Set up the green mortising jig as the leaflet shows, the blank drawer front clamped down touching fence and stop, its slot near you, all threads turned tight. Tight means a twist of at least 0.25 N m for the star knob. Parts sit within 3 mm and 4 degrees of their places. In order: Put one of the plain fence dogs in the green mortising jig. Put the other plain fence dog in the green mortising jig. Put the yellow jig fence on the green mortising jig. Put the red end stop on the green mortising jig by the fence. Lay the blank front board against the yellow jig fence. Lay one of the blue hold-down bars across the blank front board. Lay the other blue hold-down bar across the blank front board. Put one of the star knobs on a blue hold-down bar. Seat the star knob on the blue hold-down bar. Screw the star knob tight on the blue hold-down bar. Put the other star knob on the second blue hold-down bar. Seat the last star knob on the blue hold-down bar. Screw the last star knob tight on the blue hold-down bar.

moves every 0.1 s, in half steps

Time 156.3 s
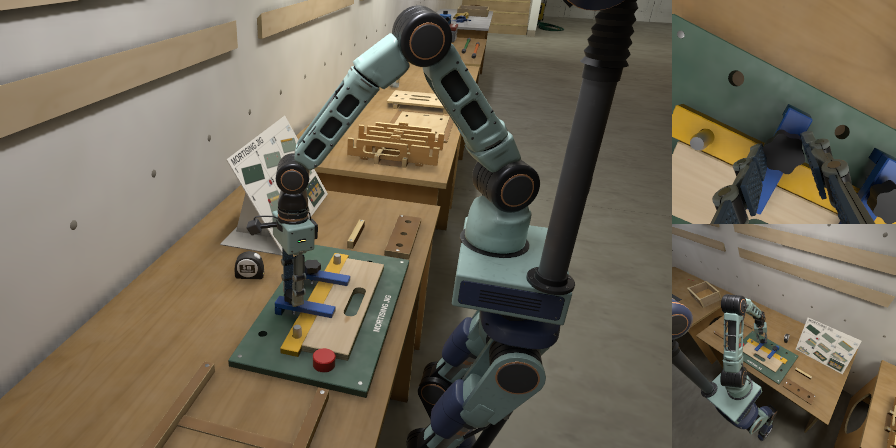C528 R480675492498600500464500593040e539539494

R504500502499604497500
R504500502498604499500e502506462
R502500501498602499500
R503500499498604499500
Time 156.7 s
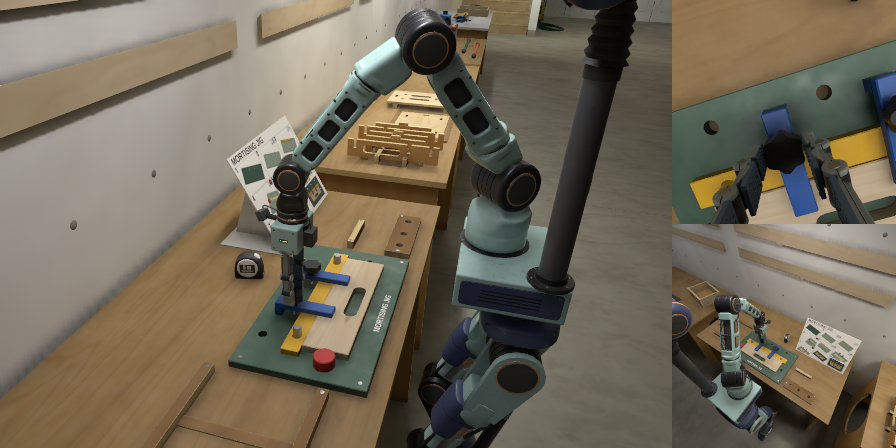C528 R480675492499600500540500592040e539540486

R503500499497604501500
R503500499497604501500
R503500499497602501500
R503500499497602501500
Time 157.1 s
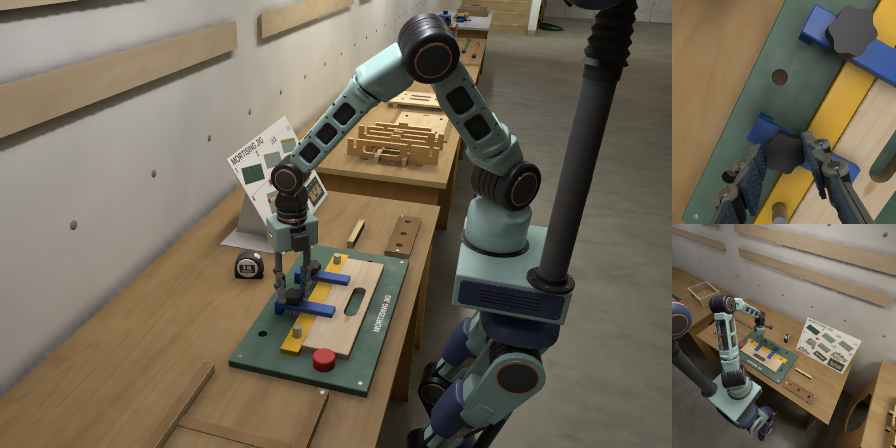C528 R480675492500600500593500537040e540542479

R501500498499604502500
R501500498499602502500
R501500498500602500500e506516458
R501500498500602500500
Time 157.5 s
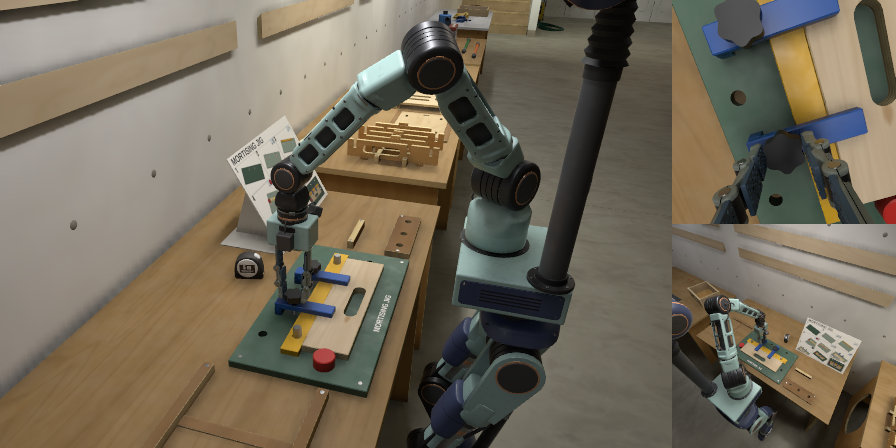C528 R480675492500600499592500460040e540545472

R501500498500604500500
R499500497500604500500
R498500499500602500500
R498500499500598500500
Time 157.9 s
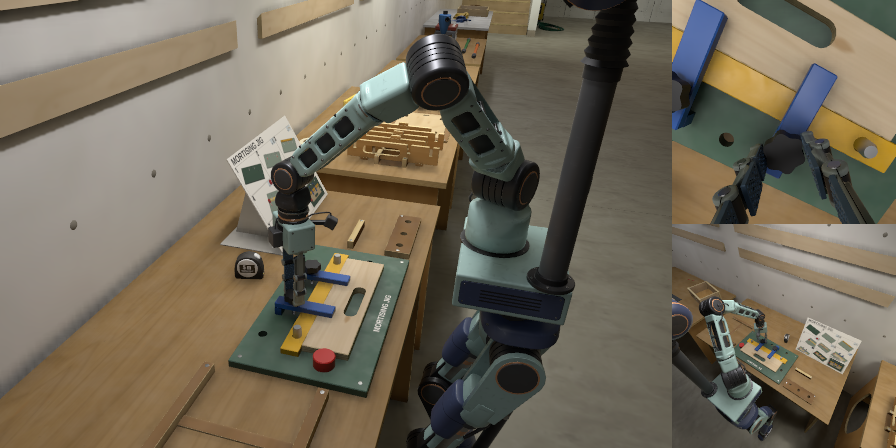C528 R480675492499600500537500407040e541549463

R498498499500580500500
R498498499500558500500
R498498499500532500500
hold
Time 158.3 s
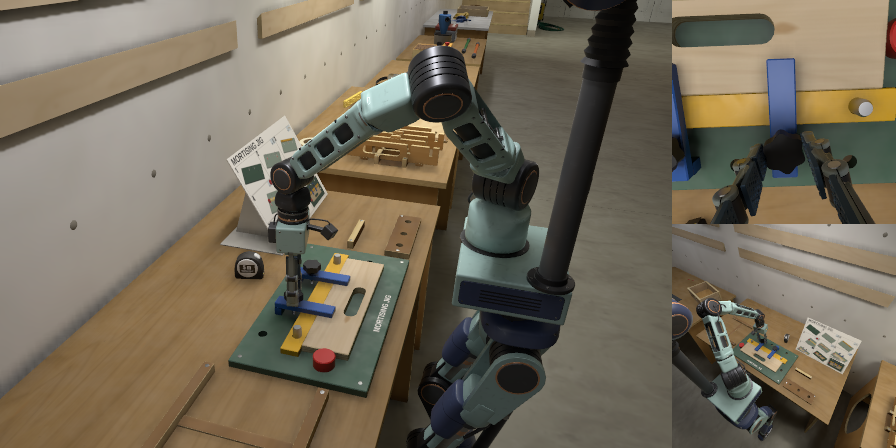C528 R480675492500600500494500400041e542552459

hold
R500498500499504502513
hold
R500500500
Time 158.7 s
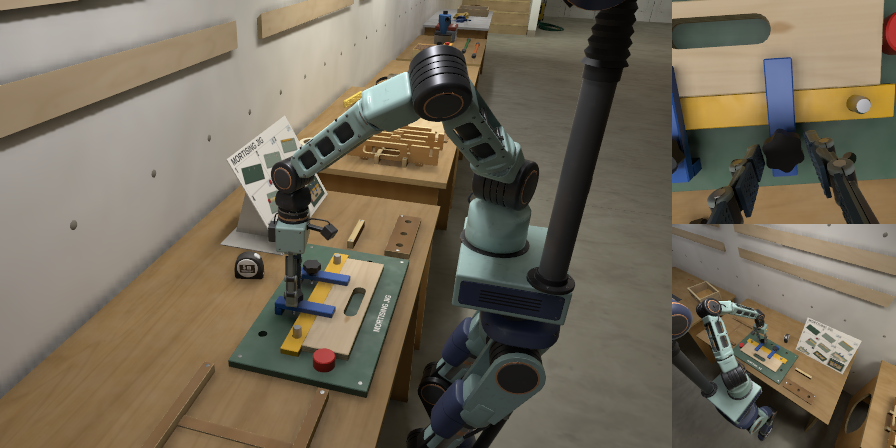C528 R480675492499600500492499400053e542552459

hold
R500498500
R502486501e505498496
R502470501
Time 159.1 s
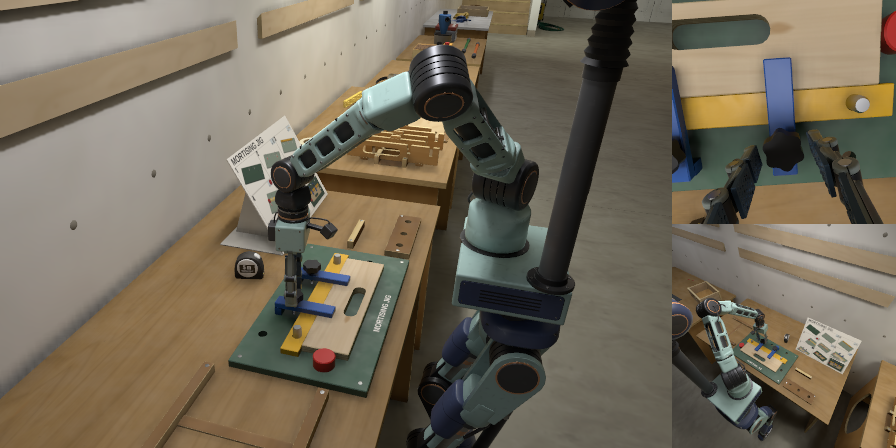C528 R480674492499600500492499400054e543552459

R500448500
R501430498501500498536
R508414498
R519404494
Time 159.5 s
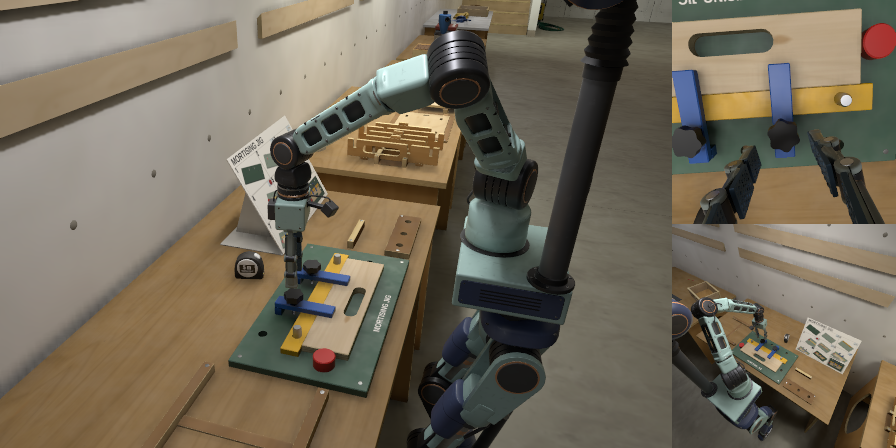C528 R481659491499600500492500400060e550545460

R540408489
R558420485e586454516
R571440481e590474493
R577456480e586496466
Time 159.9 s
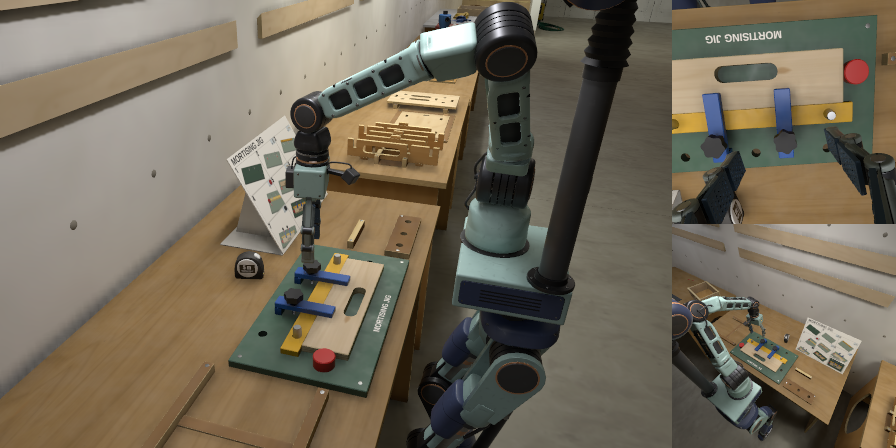C528 R492642489499600500492500400090e568536462

R562472481e565510455
R539486487e537516461
R517496493e515512476
Re502506492
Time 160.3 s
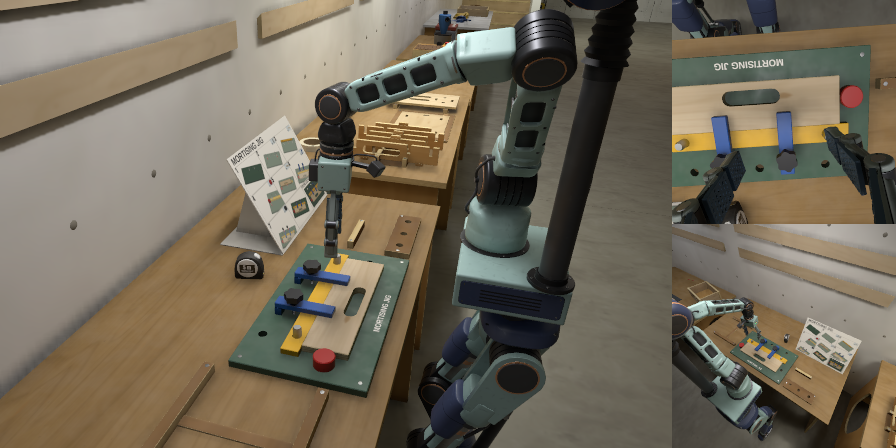C528 R502638486499600500492500400090e579538455

hold
hold
hold
hold
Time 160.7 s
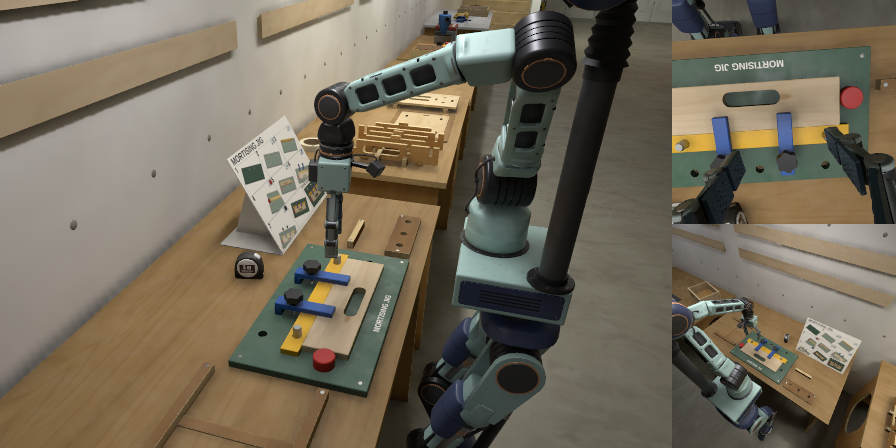C528 R502638486500600500492500400090e579538455

hold
hold
hold
hold
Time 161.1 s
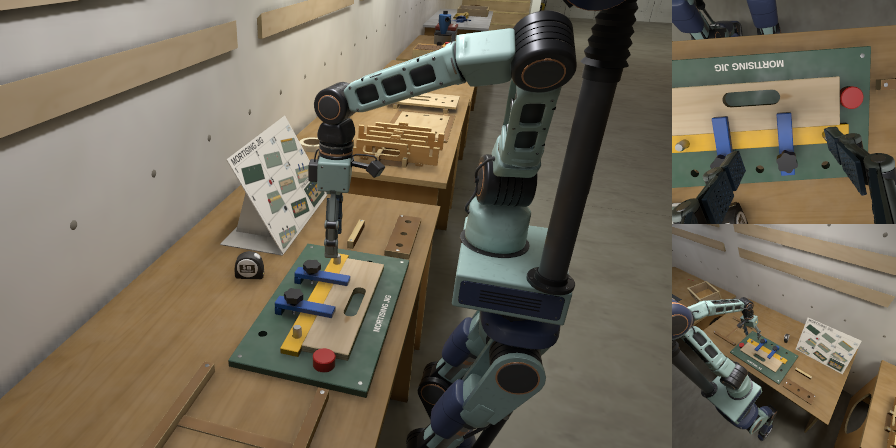C528 R502638486500600500492500400090e579538455

hold
hold
hold
hold
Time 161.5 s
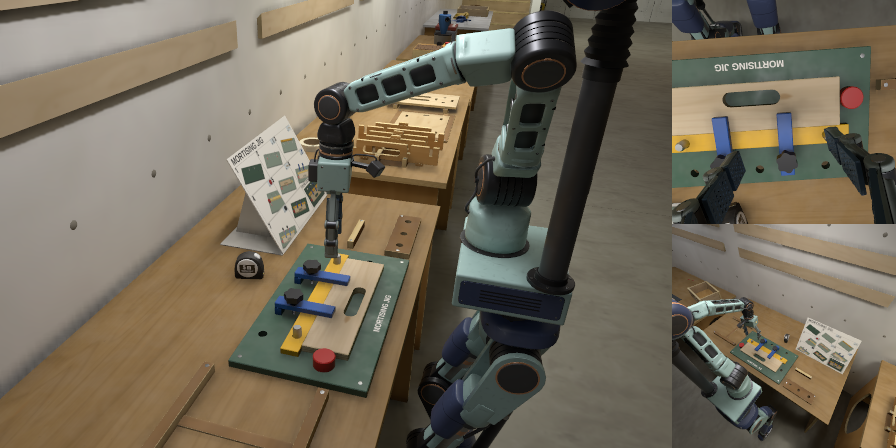C528 R502638486500600500492500400090e579538455

done
